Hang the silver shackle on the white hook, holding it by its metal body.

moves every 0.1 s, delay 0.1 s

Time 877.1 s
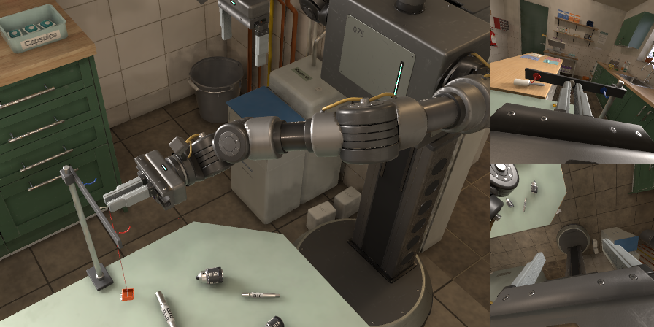C544 R503662498500600500441500581110e514598562 L443688414418500443443500582009e557657428

hold
hold
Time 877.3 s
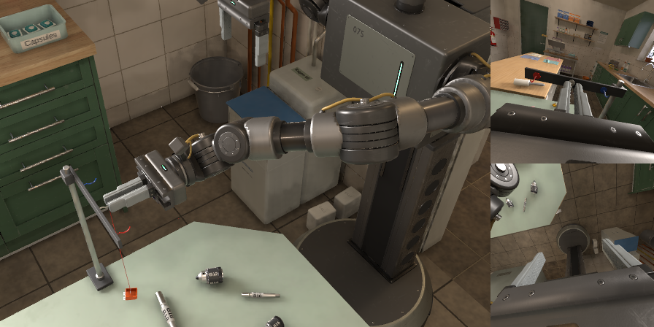C544 R503662498500600500441500581110e514598562 L443688414418500443443500582009e557657428

hold
hold
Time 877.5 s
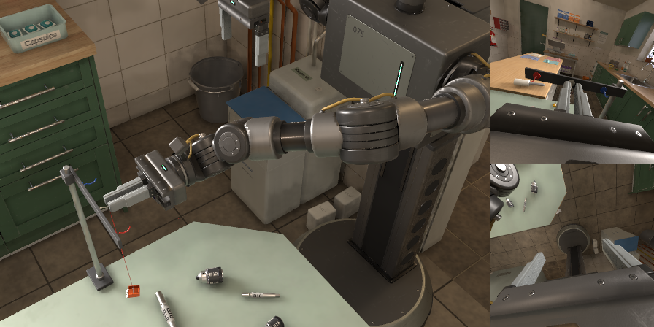C544 R503662498500600500441500581110e514598562 L443688414418500443443500582009e557657428

hold
hold
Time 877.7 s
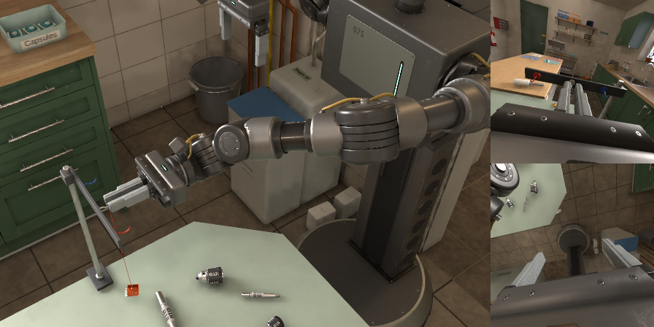C544 R503662498500600500441500581110e514598562 L443688414418500443443500582009e557657428

hold
hold
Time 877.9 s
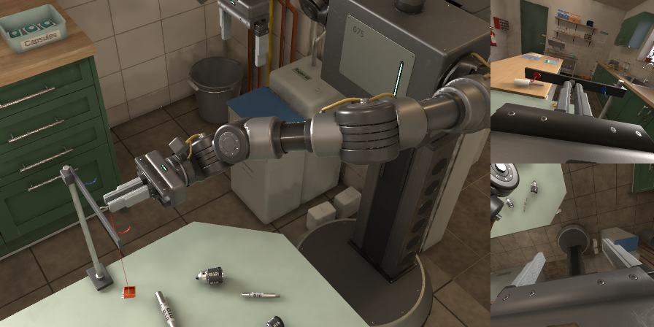C544 R503662498500600500441500581110e514598562 L443688414418500443443500582009e557657428

hold
hold
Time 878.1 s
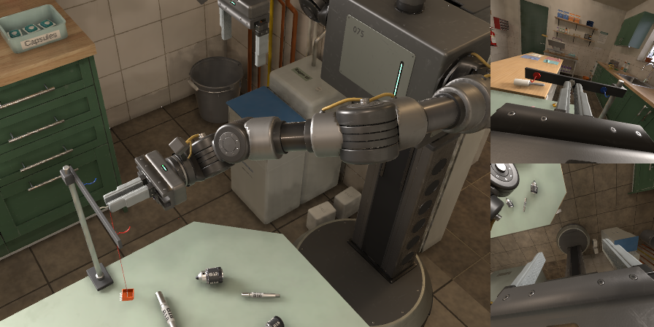C544 R503662498500600500441500581110e514598562 L443688414418500443443500582009e557657428

L500500500
L500501500500500500527
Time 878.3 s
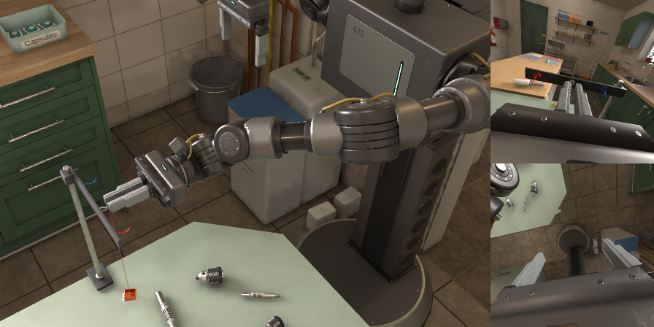C544 R503662498500600500441500581110e514598562 L443688414418500443443500582009e557657428

hold
hold
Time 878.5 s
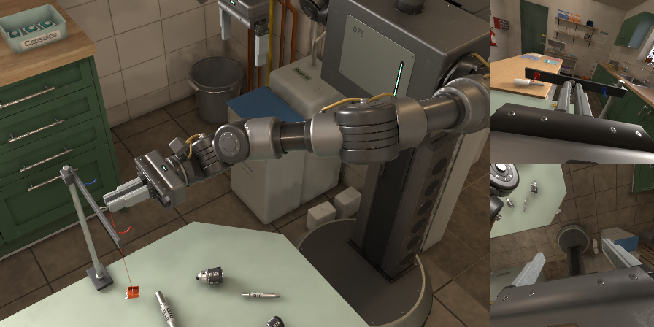C544 R503662498500600500441500581110e514598562 L443688414418501443443500582009e557657428

hold
hold
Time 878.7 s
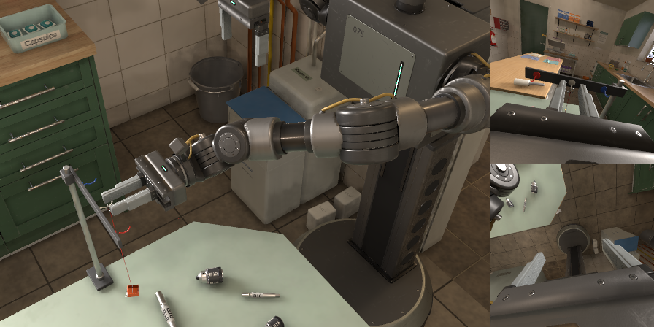C544 R503662498500600500441500581110e514598562 L443688414418500443443500582032e557657428

hold
L502500500500500500509
